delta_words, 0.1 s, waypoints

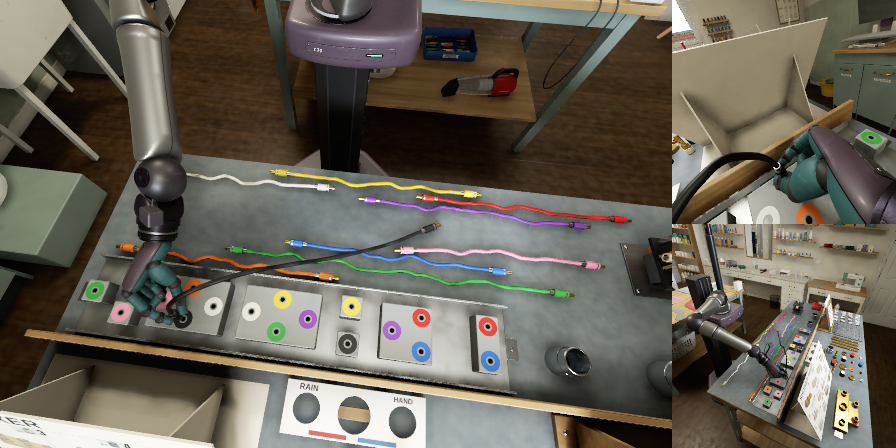R -285 562 81, 44 66 -61, -81 0 -58, 3, tips 13 34 125, 17 59 125, 7 46 62, -11 43 55, -22 42 50. Base. Camera 1506, 1 91 42, 100 -1 0

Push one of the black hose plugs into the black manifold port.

R down 6 tipaway 0 close 3t505519494i502484494m500500499r500500500l500500500 B499500500
